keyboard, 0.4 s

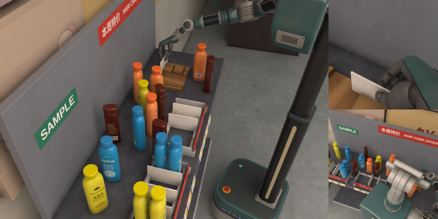R 9 903 1481, -12 91 -41, -98 -5 19, 0, tips 15 40 124, 21 55 125, 4 54 125, -13 52 123, -28 52 110. Base. Camera 975, 1 65 76, 100 -1 0

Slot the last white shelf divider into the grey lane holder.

> r22 thumb 0 1 -1 index 0 -1 0 middle 0 -1 0 ring 0 -1 -1
